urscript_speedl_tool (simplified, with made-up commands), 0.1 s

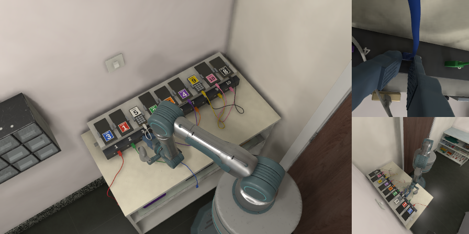R -206 1556 725, -61 46 64, -76 -13 -63, 14. Base. Camera 2403, -3 88 48, 100 3 0

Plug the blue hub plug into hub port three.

speedl(in_tool([0.004, 0.002, -0.007, 0.00, 0.00, 0.00]), a=5)
rq_move(255)
set_base([0.000, 0.000, 0.00])
